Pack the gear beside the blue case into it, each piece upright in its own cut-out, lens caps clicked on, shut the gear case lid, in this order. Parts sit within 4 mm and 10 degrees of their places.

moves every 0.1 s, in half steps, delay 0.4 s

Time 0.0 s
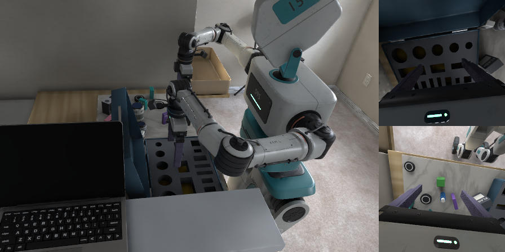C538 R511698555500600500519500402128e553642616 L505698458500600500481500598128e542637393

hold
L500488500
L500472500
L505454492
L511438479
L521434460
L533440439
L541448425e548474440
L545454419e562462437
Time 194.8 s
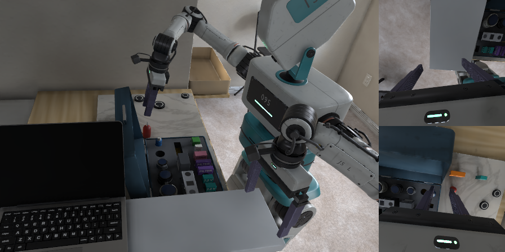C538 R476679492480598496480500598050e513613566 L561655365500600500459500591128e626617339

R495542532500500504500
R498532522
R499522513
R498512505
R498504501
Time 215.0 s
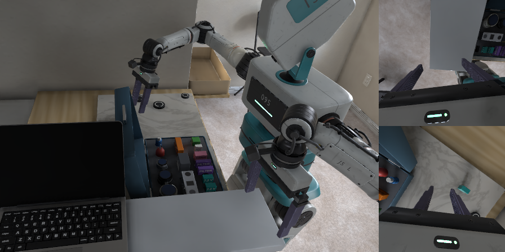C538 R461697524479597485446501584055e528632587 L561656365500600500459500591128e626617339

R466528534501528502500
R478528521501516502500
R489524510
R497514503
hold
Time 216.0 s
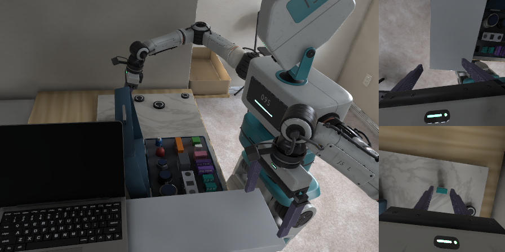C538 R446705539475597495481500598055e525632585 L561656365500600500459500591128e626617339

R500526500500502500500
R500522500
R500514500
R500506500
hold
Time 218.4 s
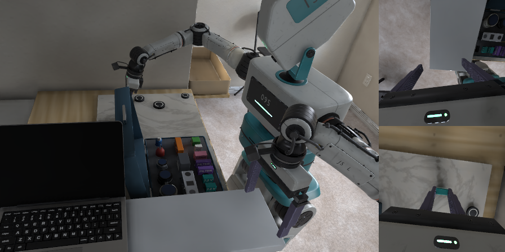C538 R446709539475597496483500599037e525633584 L561656365500600500459500591128e626617339

R559452423499468503500
R563464417499466503500
R566476414498466501500
R565482412498468501500
R567490411497468503500
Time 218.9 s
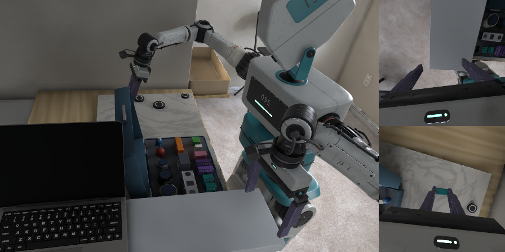C538 R458690524473596490463500593037e527630586 L561655365500600500459500591128e626617339

R569494410497466503500
R567496411496466501500e476476475
R567498411496468501500e472474470
R569498410496468501500e468472461
R570498412496466501500e466474455
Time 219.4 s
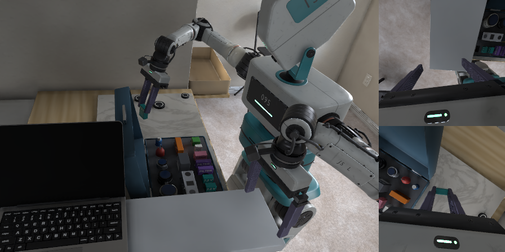C538 R476685500475595480435499576037e523627582 L561656365500600500459500591128e626617339

R568498413496466501500e465474451
R570498412494468500500e466470442
R569498410494468500500e464476437
R569498410496466501500e463476428
R570498412496466501500e466478421
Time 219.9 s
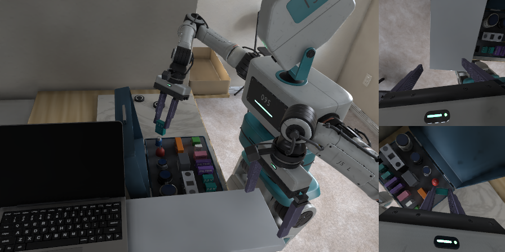C538 R495685476481594471415499552037e514619570 L561656365500600500459500591128e626617339

R570496412494468500500e472480419
R570498412494468500500e476484413
R571498414496466500500e481488409
R568502413496466500500e485494407
R569506415496468500500e489500406
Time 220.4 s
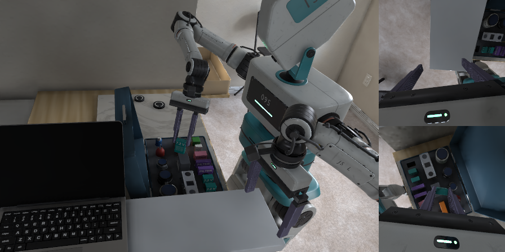C538 R513684453489593464404499526037e506613553 L561656365500600500459500591128e626617339

R564516421496470500500e492510409
R557526430496472500500e495518419
R544536447496478500500e497524439
R528540466496486500500e497526458
R515536482497492499500e497522475
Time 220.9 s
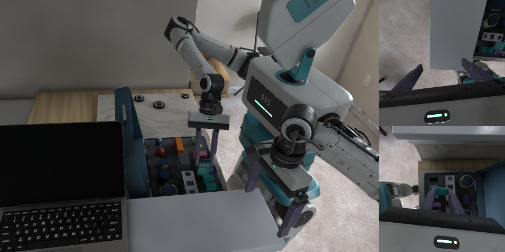C538 R534686427503591459400500492037e500610522 L561655365500600500459500591128e626617339

R505528492e497516486
R499516498e499508496
R498506501
hold
hold
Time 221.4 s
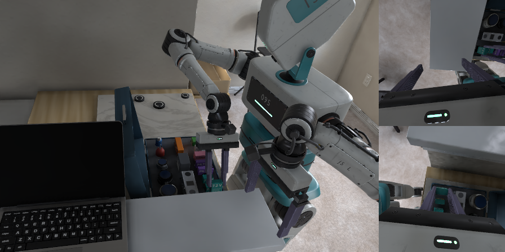C538 R541695419509590458402500480037e500615511 L561656365500600500459500591128e626617339

hold
R499502498
R499504496500502500500
R499508496
R499510498
R500512500
R501512502
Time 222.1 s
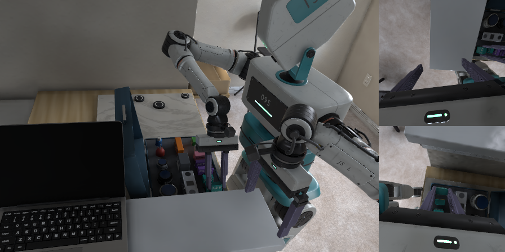C538 R541697418509590458402500480037e500617510 L561656365500600500459500591128e626617339

R501512502
R500510500
R500510500
R500510500
R500512500
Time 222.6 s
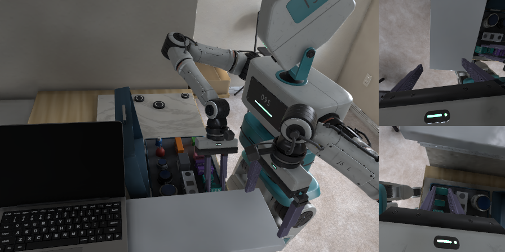C538 R541700418508590458402500481037e499619509 L561656365500600500459500591128e626617339

R500514500
R500518500500500500500
R499500498
hold
hold
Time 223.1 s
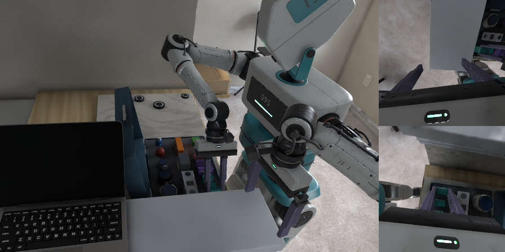C538 R541702418508590457402500481037e499620509 L562655365500600500459500591128e626617339

hold
hold
hold
R501486502
R501472502
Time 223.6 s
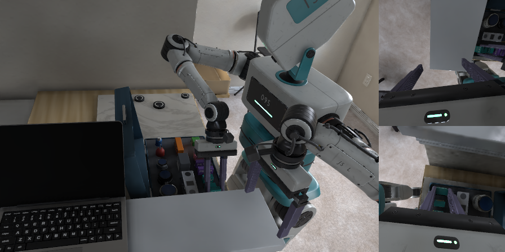C538 R541701418508590457402500481037e499620509 L561656365500600500459500591128e626617339

R500474500
R500486500
hold
R500498500
hold
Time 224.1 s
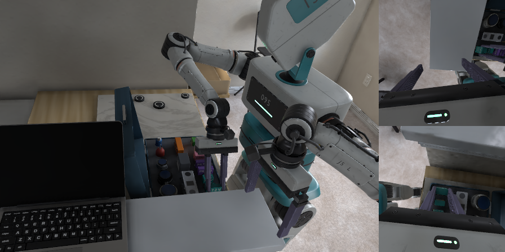C538 R541697418508590457402500481037e499618510 L561655365500600500459500591128e626617339

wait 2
R499504498
R497506497
R497508499
R500510500
R502512499
R502512499
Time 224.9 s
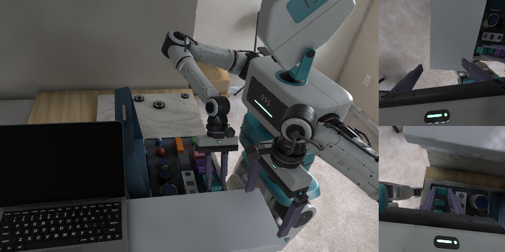C538 R541697418508590457402500481037e499618510 L561656365500600500459500591128e626617339

R500510500
R498510501
R500512500
R500512500
R500512500
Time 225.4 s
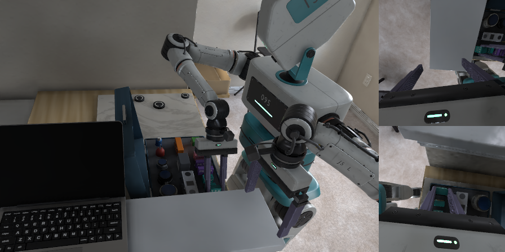C538 R541700417508590457402500481037e499619509 L561656365500600500459500591128e626617339

R500518500
R499500498500500500500
R500500500502500499500
hold
hold
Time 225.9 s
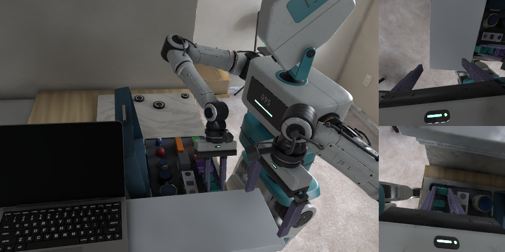C538 R541701418508590456402500481037e499621509 L562655365500600500459500591128e626617339

hold
hold
R500486500
R500472500
R500474500
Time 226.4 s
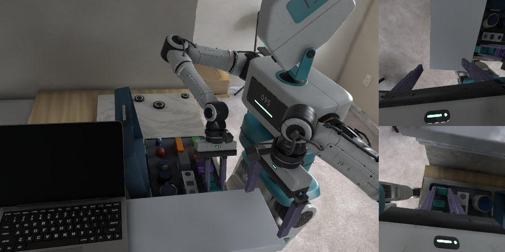C538 R541701417509590457402500481037e499621509 L561655365500600500459500591128e626617339

R500486500
R498494501501500502500
hold
hold
hold
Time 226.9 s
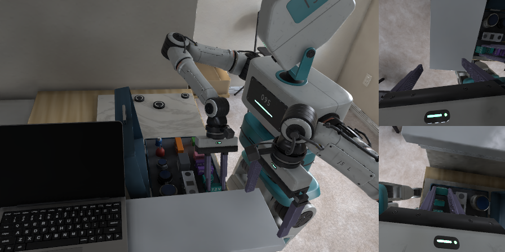C538 R541697418509590457402500481037e499619510 L561655365500600500459500591128e626617339

R502502499
R504506499
R504508499501500497500
R502510499
R500510500500500500500
R500510500
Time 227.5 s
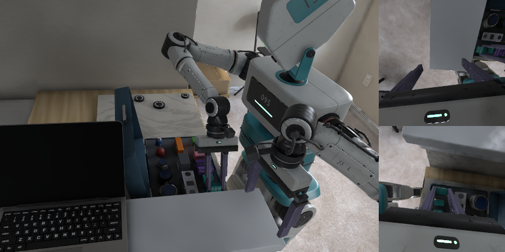C538 R541697418508590457402500481037e499618510 L561656365500600500459500591128e626617339

R501510502
R500512500
R500512500
R500510500
R500510500
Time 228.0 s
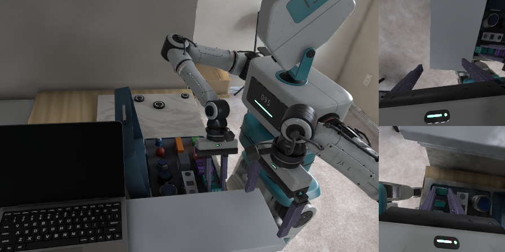C538 R541700417509590458402500481037e499620509 L561656365500600500459500591128e626617339

R500514500
R499500498500500500500
R500500500
hold
hold
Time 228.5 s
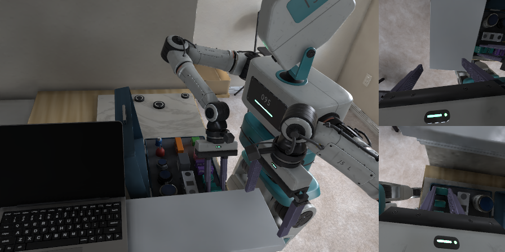C538 R541701418508590457402500481037e499621509 L562655365500600500459500591128e626617339

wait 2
R500498500
R500484500
R500470500
R500474500
R500484500
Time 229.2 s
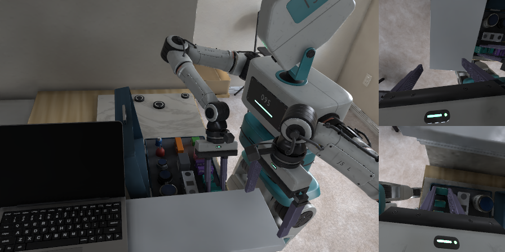C538 R541701418508590457402500481037e499621509 L561656365500600500459500591128e626617339

hold
hold
hold
R498502501
R500504504502500499500
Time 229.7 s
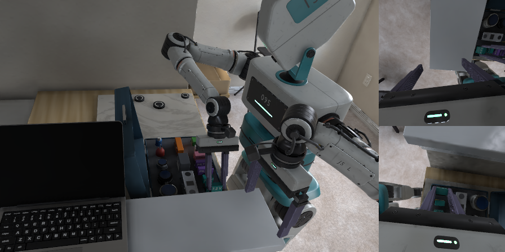C538 R541696418508590457402500481037e499618510 L561656365500600500459500591128e626617339

R500506504
R499510503
R500512500
R500512500
R501512502
R501510502
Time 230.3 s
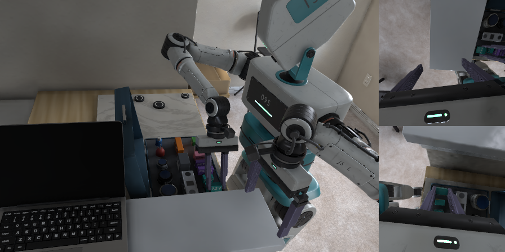C538 R541697418509590458402500481037e499619510 L561656365500600500459500591128e626617339

R500510500
R500510500
R500512500
R502512499
R500514500
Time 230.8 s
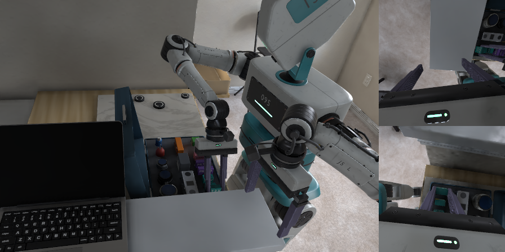C538 R541701418509590458402500481037e499621509 L561656365500600500459500591128e626617339

R499500498500500500500
R500500500
hold
hold
hold
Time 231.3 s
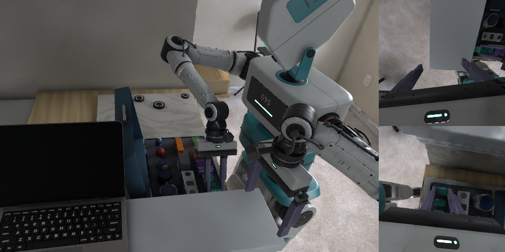C538 R541702418508590457402500481037e499622510 L562655365500600500459500591128e626617339

hold
R500484500
R500470500
R500474500
R500486500
hold
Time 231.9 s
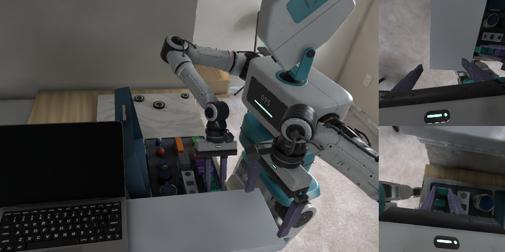C538 R541701418508590458402500481037e499622509 L561656365500600500459500591128e626617339

hold
hold
R500504500506500500500
R500508500511498502500
R499508498518498504500
R497506499521500505500
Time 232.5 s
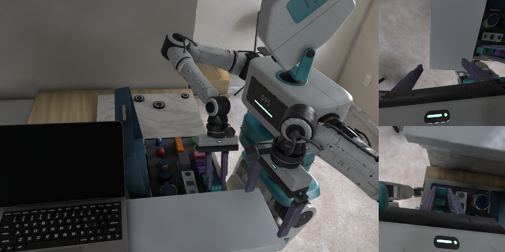C538 R541697418508590458402500481037e499619510 L561656365500600500459500591128e626617339

R500502500518500504500
R501500502511500502500
hold
hold
hold
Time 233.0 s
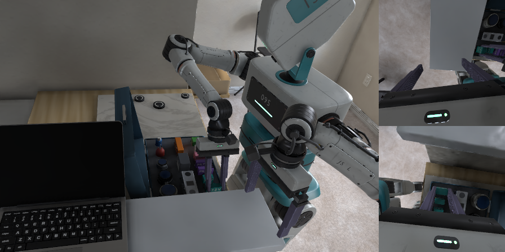C538 R541698418506596471402500480037e502617501 L561656365500600500459500591128e626617339

R500504500
R500508500503502501500
R500510500
R500510500
R500510500
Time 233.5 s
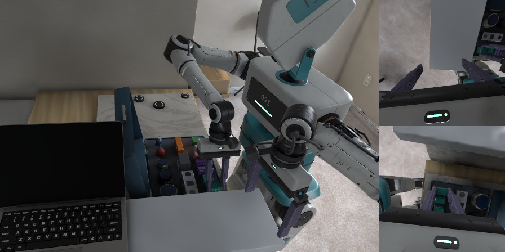C538 R541698418506596474402500480037e502617500 L561656365500600500459500591128e626617339

R500510500
R500510500
R500510500
R500512500
R500512500
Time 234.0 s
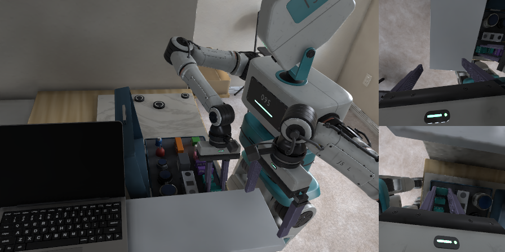C538 R541702418505597475402500481037e502618499 L561656365500600500459500591128e626617339

R500510500
R500510500
R501512502
R500512500
R500510500
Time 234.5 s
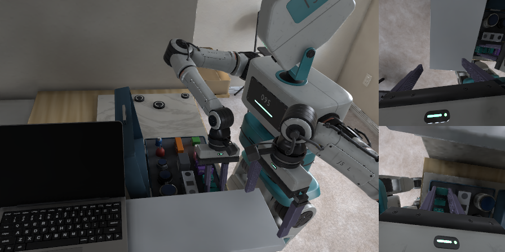C538 R541704418505597475402500481037e502619498 L561656365500600500459500591128e626617339

R500510500
R500510500
R500508500
hold
hold
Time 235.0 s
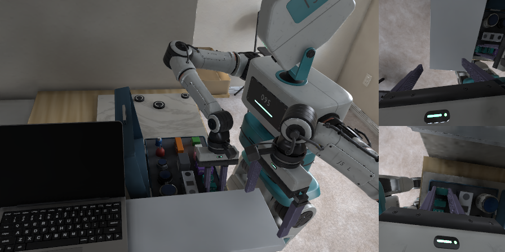C538 R541708418505597475402500481037e502621498 L561656365500600500459500591128e626617339

R500500500500500500510
hold
hold
hold
hold
hold
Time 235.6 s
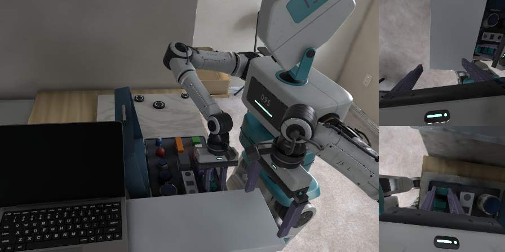C538 R541709418505597475402500481038e502622497 L561656365500600500459500591128e626617339

R500480500
R499458503e503472509
R495442515
R490436529500500500527
R477450558503500501500
R467470585504500500500
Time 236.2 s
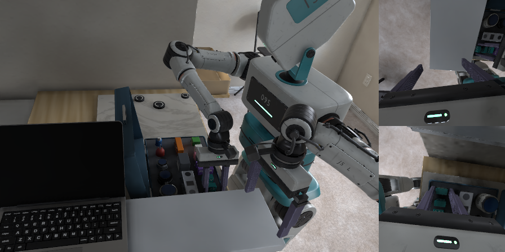C538 R541706418505597475402500481047e502621498 L561656365500600500459500591128e626617339

R461486597506500500500
R461494602506500500500
R461500602507500502500e499502607
R462504604507498502500e509504605
R461504602506498500500e517510609
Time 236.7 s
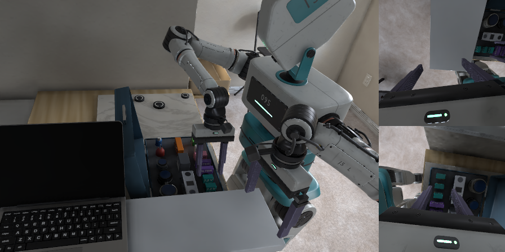C538 R535693433504597477402500481073e500613513 L561656365500600500459500591128e626617339

R459502603506500500500
R459502603507500502500
R460504604507500502500
R460504604507500502500
R460502604507500502500
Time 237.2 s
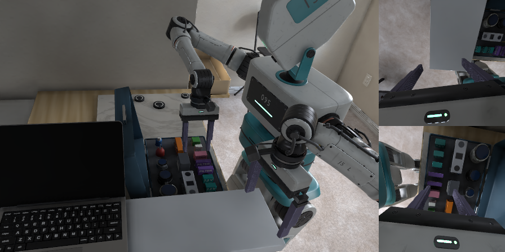C538 R524693462504598481402500480074e501615543 L561656365500600500459500591128e626617339

R461502602509500501500e560528582
R459502603509500501500e563530573
R459502603507500502500e567538567
R460502604507500502500
R457502603507500502500
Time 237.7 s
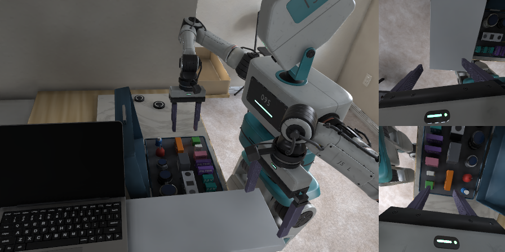C538 R513694493503599486402500480074e518626577 L561656365500600500459500591128e626617339

R457502603507502502500
R458504605507502502500
R458504605507500502500
R457508603509500501500
R457512603509500501500
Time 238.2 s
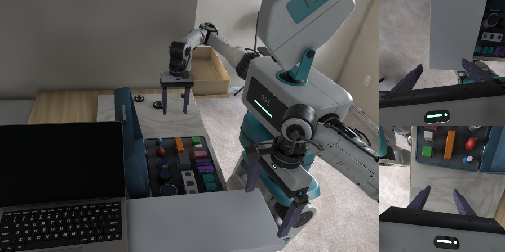C538 R503694518502599490402500480074e533635590 L561656365500600500459500591128e626617339

R457520603507500502500
R460530600507500502500e529518509
R464542588508500504500e518518504
R469552573
R478556551505500502500
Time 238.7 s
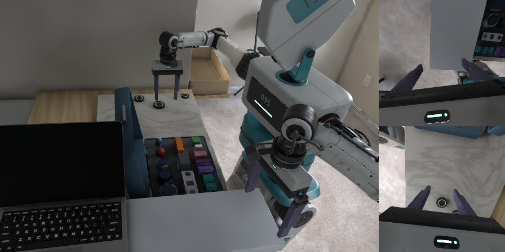C538 R491697549501600495402500480074e549642597 L561656365500600500459500591128e626617339

R488554530
R494542513
R498530505
R499516503
hold
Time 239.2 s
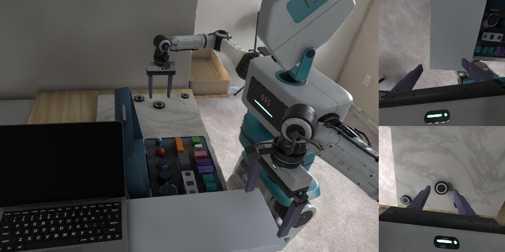C538 R485709566500600499402500480074e552645598 L561655365500600500459500591128e626617339

hold
hold
R502508499500502500500
R502518499
R503524501
R501524502502500499500
